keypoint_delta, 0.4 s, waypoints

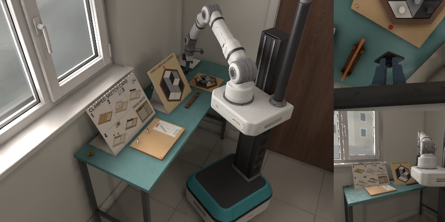R 135 1142 1897, -8 100 -1, 9 -1 -100, 10. Base. Camera 1231, -1 63 78, 100 1 0

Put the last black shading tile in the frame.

R643513486496500482507500505 B500500500
